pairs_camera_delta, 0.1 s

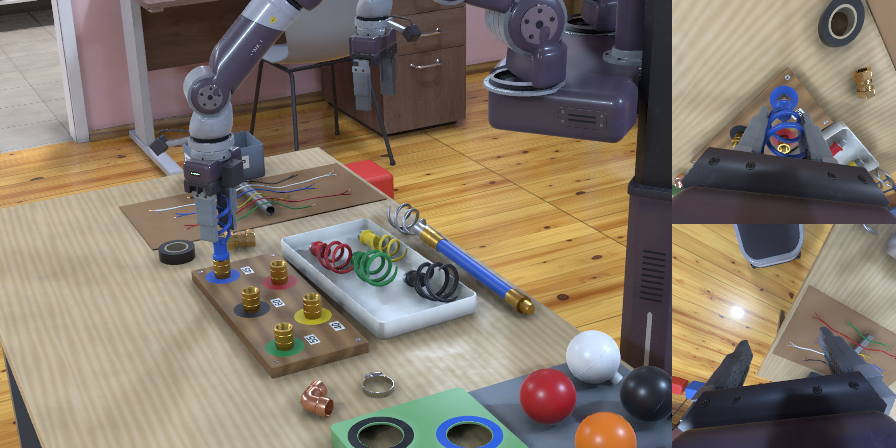R 76 -243 2127, 5 92 40, -47 37 -80, 94. L -185 5 1766, 4 92 40, 46 -37 81, 43. Camera 803, -4 -92 -40

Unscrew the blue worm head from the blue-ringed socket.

R: position x=+1 y=+0 z=+0 rotation rx=+0.0 ry=-0.1 rz=+0.1 | L: position x=+3 y=-3 z=-2 rotation rx=-0.4 ry=-2.6 rz=-1.9 grip=-13
